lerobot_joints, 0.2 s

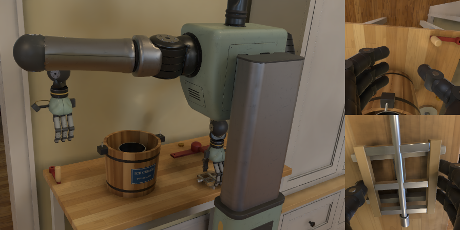R joints 65 33 -125 120 -55 -42 -8, 247 -157 27, 1 -1 -100, -100 3 -1, 90, tips 0 -56 145, 23 52 147, 0 52 147, -23 52 147. L joints 101 79 -108 113 -83 -1 -57, 413 445 265, -1 1 -100, 100 -1 -1, 39, tips 0 30 145, 23 -26 146, 0 -26 146, -23 -26 146. Torso joints 851. Base. Camera -790 783 806, 78 -53 -35, -54 -84 6
{"right_j1.pos": 64.7, "right_j2.pos": 33.4, "right_j3.pos": -124.7, "right_j4.pos": 120.4, "right_j5.pos": -55.0, "right_j6.pos": -42.3, "right_j7.pos": -8.2, "right_grip.pos": 72, "right_thumb_x.pos": 0.0, "right_thumb_y.pos": -56.4, "right_thumb_z.pos": 145.0, "right_index_x.pos": 23.0, "right_index_y.pos": 51.5, "right_index_z.pos": 146.8, "right_middle_x.pos": 0.0, "right_middle_y.pos": 51.6, "right_middle_z.pos": 146.7, "right_ring_x.pos": -23.0, "right_ring_y.pos": 51.7, "right_ring_z.pos": 146.7, "left_j1.pos": 100.9, "left_j2.pos": 79.0, "left_j3.pos": -107.9, "left_j4.pos": 113.3, "left_j5.pos": -83.4, "left_j6.pos": -1.3, "left_j7.pos": -56.6, "left_grip.pos": 31, "left_thumb_x.pos": 0.0, "left_thumb_y.pos": 30.3, "left_thumb_z.pos": 144.6, "left_index_x.pos": 23.0, "left_index_y.pos": -26.0, "left_index_z.pos": 146.4, "left_middle_x.pos": 0.0, "left_middle_y.pos": -26.0, "left_middle_z.pos": 146.4, "left_ring_x.pos": -23.0, "left_ring_y.pos": -26.0, "left_ring_z.pos": 146.4, "t1.pos": 850.9, "forward.pos": 0.0, "left.pos": 0.0, "turn_left.pos": 0.0}

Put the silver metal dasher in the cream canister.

{"right_j1.pos": 65.7, "right_j2.pos": 30.6, "right_j3.pos": -122.3, "right_j4.pos": 122.0, "right_j5.pos": -64.1, "right_j6.pos": -40.5, "right_j7.pos": 6.0, "right_grip.pos": 60, "right_thumb_x.pos": 0.0, "right_thumb_y.pos": -31.9, "right_thumb_z.pos": 144.2, "right_index_x.pos": 23.0, "right_index_y.pos": 37.7, "right_index_z.pos": 146.9, "right_middle_x.pos": 0.0, "right_middle_y.pos": 37.8, "right_middle_z.pos": 146.7, "right_ring_x.pos": -23.0, "right_ring_y.pos": 38.0, "right_ring_z.pos": 146.8, "left_j1.pos": 100.9, "left_j2.pos": 79.0, "left_j3.pos": -108.0, "left_j4.pos": 113.2, "left_j5.pos": -83.3, "left_j6.pos": -1.3, "left_j7.pos": -56.7, "left_grip.pos": 31, "left_thumb_x.pos": 0.0, "left_thumb_y.pos": 28.5, "left_thumb_z.pos": 144.6, "left_index_x.pos": 23.0, "left_index_y.pos": -27.5, "left_index_z.pos": 146.3, "left_middle_x.pos": 0.0, "left_middle_y.pos": -27.5, "left_middle_z.pos": 146.3, "left_ring_x.pos": -23.0, "left_ring_y.pos": -27.5, "left_ring_z.pos": 146.3, "t1.pos": 851.0, "forward.pos": 0.0, "left.pos": 0.0, "turn_left.pos": 0.0}
